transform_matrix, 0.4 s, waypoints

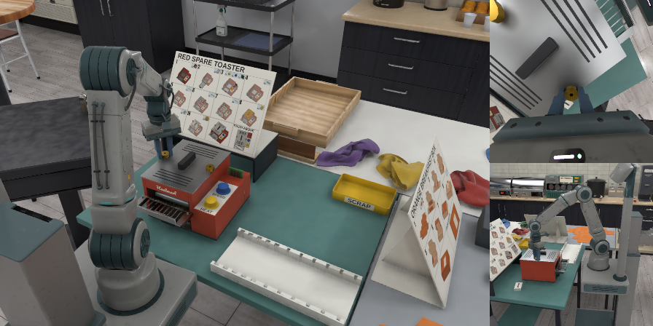R 467 148 185, 0 0 -100, -79 61 0, 25. Base. Camera -421 -522 913, 75 33 -58, 40 -92 0
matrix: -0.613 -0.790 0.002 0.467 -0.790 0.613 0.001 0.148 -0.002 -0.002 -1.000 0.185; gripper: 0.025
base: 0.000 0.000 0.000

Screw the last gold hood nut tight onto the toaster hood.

matrix: -0.623 -0.782 0.003 0.467 -0.782 0.623 0.001 0.148 -0.002 -0.002 -1.000 0.185; gripper: 0.049
